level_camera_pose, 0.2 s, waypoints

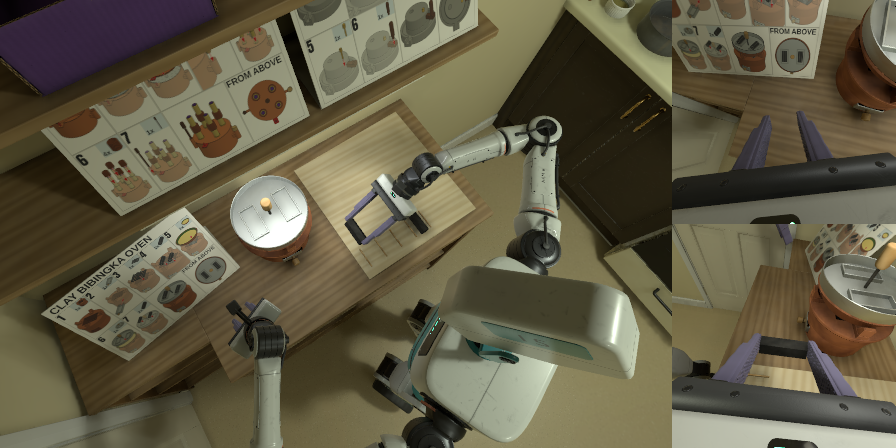R 64 1051 344, -65 62 -43, -55 0 84, 74. L -243 1041 103, -41 87 29, 57 -1 82, 42. Base. Camera 1229, 0 95 32, 100 0 0
R516763336435562457445500584074 L439760276459587529557499582042 B500500500

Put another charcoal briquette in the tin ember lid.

R505755334434562457445500584064
